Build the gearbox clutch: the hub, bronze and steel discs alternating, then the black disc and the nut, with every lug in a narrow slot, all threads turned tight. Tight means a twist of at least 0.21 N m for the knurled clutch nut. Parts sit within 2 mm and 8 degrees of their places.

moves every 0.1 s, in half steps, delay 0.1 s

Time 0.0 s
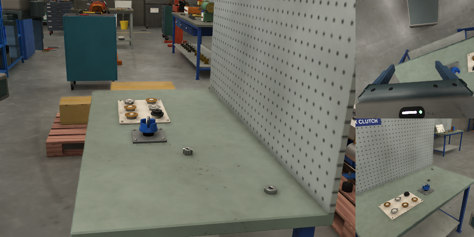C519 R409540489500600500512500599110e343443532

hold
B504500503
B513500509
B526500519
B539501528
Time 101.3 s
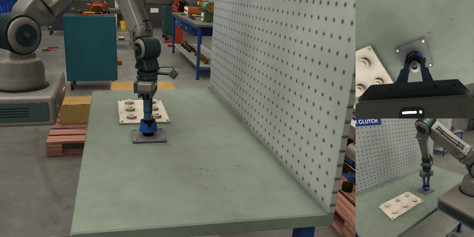C519 R477605562500600500481500402030e435478600

R502498500502540500500
R502498500502514500500
R500500498500502500500
hold
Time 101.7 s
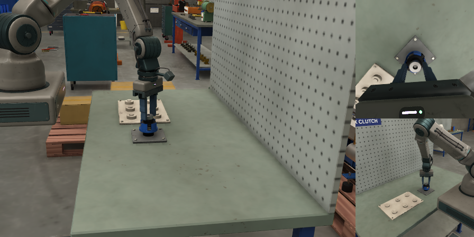C519 R477605562500600500449500414042e434480602

hold
hold
R500500500500474500500
R500500500500444500500e503490488
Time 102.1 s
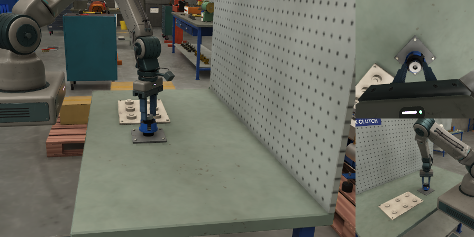C519 R477605562501600500449500414042e434480602

R500500500500416500500
R500500500498400500500
R500500500498392500500
R500500500498388500500
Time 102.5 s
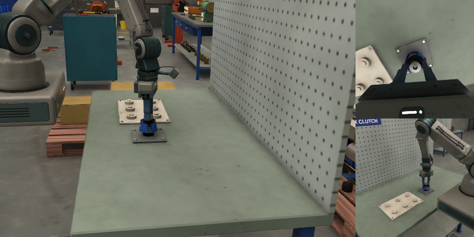C519 R477605562501600500501500400042e435477598

R500500498500388500500e510478461
R500500498500390500500
R500500498498390500500
R500498500498390500500
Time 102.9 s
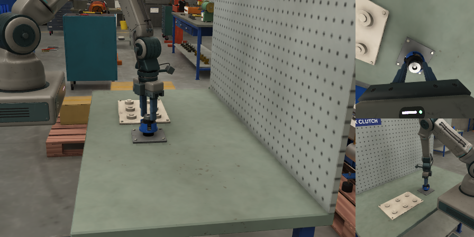C519 R477605562501600500572500431042e438472590

R500500500500390500500
R500500500500390500500
R500500498498390500500
R500498500498388500500
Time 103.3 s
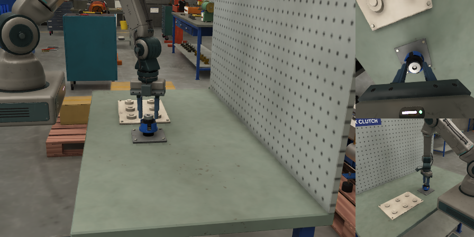C519 R477605562501600500600499504042e440468580

R500500500498390500500
R500500500500390500500
R498500500498390502500
R500500500498390500500
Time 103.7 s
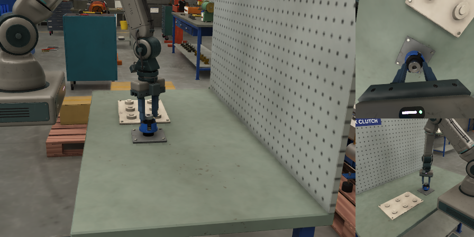C519 R477605562501600500567499575042e441466571

R500500500498390500500
R500500498500390500500
R500500498500390502500
R500500500498390500500
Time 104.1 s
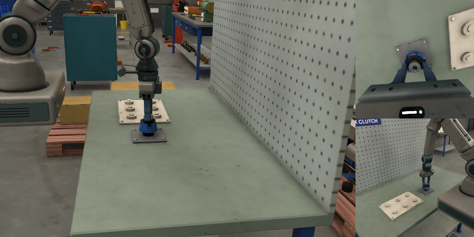C519 R477605562501600500492500600042e443465563

R500500500498390500500
R498500500498390500500
R500500498498392500500
R500500500498392500500e505500474
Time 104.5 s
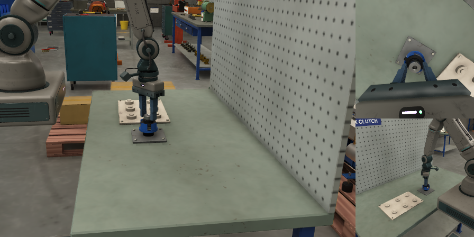C519 R477605562501600500423501564042e444464556

R500500500500390500500
R500500500500390500500
R500500498498390500500
R498500500498390500500
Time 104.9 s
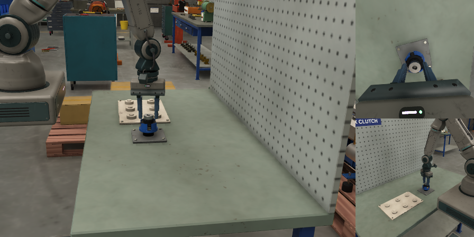C519 R477605562501600500401501490042e445465549

R500500500498390500500
R500500498498390500500e504506466
R500500500498390500500
R500500502500390502500
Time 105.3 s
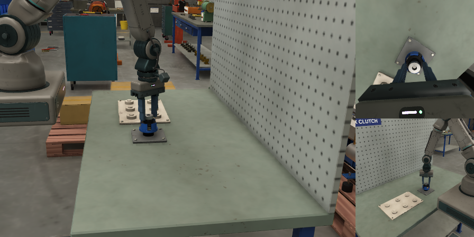C519 R477605562501600500447500415042e447466540

R500500500500392502500
R500500498500392500500e504510462
R498500500500390500500
R498500500498392500500
